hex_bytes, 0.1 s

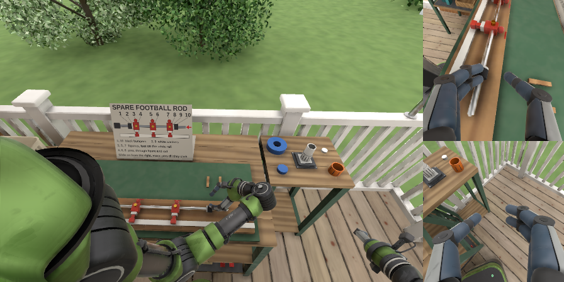R 513 652 175, 51 70 49, 69 0 -72, 42, tips 0 -30 145, 12 29 147, -12 29 146. L 7 758 367, -76 65 -6, -8 0 100, 35, tips 0 27 145, 12 -26 146, -12 -25 146. Base. Head 29 47. Camera 837, 0 73 68, 100 0 0

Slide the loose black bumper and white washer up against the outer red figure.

800800800800800800A978008008008008008008008008008948238A683F7CF7C3B6C800800800800800800800800800800800800800800
